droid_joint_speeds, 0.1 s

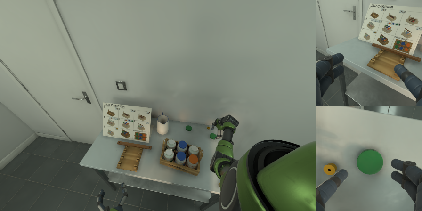R joints 52 31 62 26 -61 138, 502 -687 57, 0 0 -100, -96 27 0, 73, tips 0 -46 146, 12 45 147, -12 45 147. L joints -15 -50 123 105 -26 -13, 349 135 151, 98 0 -21, 0 -100 0, 86, tips 0 52 145, 12 -51 147, -12 -51 147. Torso joints 704. Base. Head -20 41. Camera 111 -31 878, 71 -26 -65, -34 -94 0

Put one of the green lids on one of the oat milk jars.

[0.01, 0.02, -0.24, 0.06, 0.19, -0.12, 0.41, 0.000, 0.000, 0.000, 0.000, 0.000, 0.000, 0.000, 0.000, 0.000, -0.01, 0.00, 0.00, 0.00, 0.01, 0.00, 0.32, 0.000, 0.000, 0.000, 0.000, 0.000, 0.000, 0.000, 0.000, 0.000, 0.000, 0.000, 0.000, 0.00, 0.00, 0.00]
